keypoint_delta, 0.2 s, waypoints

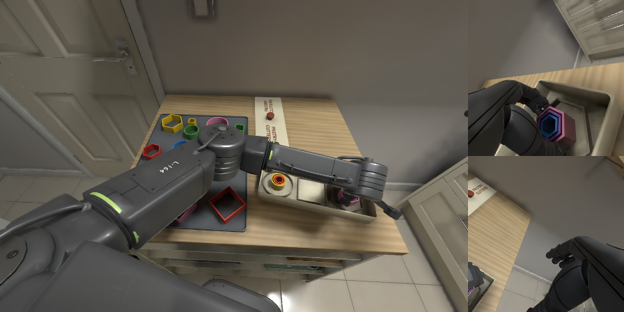R 408 209 223, 0 100 0, 32 0 95, 81, tips 13 -10 103, 18 89 104, 3 90 105, -11 90 102, -24 88 86. L 334 495 260, 1 100 0, -70 1 -72, 41, tips 13 -11 104, 20 -65 105, 5 -65 105, -9 -36 47, -18 -35 43. Base. Head 18 51. Camera 530, 0 77 63, 100 0 0

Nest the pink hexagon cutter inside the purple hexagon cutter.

R500500500500500500500500500 L498501501511500509490500489t500487498i499507499m500507498r500501500l501501501 B500500500 E498499
